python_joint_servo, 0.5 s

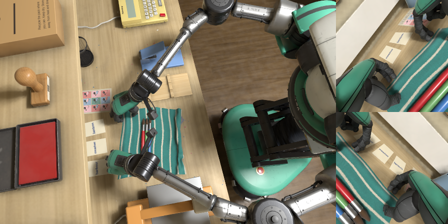R joints 111 29 -104 75 69 -51 49, 717 -103 775, 1 1 -100, 99 14 1, 33, tips 15 23 124, 24 71 125, 6 71 125, -10 40 66, -22 39 59. L joints 105 21 -94 58 81 -48 17, 744 65 776, 0 -1 -100, -91 42 -1, 34, tips 15 -23 124, 24 -71 125, 6 -71 126, -10 -40 66, -21 -39 60. Torso joints 119. Base. Camera 613 224 1651, -5 -34 -94, -99 15 0
right.servo_j([1.940, 0.509, -1.818, 1.303, 1.205, -0.884, 0.850])
right.gripper.move(0.033)
right.move_thumb(0.015, 0.023, 0.124)
right.move_index(0.024, 0.071, 0.125)
right.move_middle(0.006, 0.071, 0.125)
right.move_ring(-0.010, 0.040, 0.066)
right.move_little(-0.022, 0.039, 0.059)
left.servo_j([1.828, 0.367, -1.643, 1.019, 1.410, -0.837, 0.289])
left.gripper.move(0.034)
left.move_thumb(0.015, -0.023, 0.124)
left.move_index(0.024, -0.071, 0.125)
left.move_middle(0.006, -0.071, 0.126)
left.move_ring(-0.010, -0.040, 0.066)
left.move_little(-0.021, -0.039, 0.060)
torso.move(0.119)
base.move(0.000, 0.000, 0.000)

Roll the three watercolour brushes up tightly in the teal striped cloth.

right.servo_j([1.936, 0.507, -1.818, 1.295, 1.208, -0.880, 0.844])
right.gripper.move(0.034)
right.move_thumb(0.015, 0.022, 0.125)
right.move_little(-0.021, 0.039, 0.059)
left.servo_j([1.820, 0.364, -1.643, 1.012, 1.406, -0.831, 0.287])
left.gripper.move(0.035)
left.move_thumb(0.015, -0.022, 0.124)
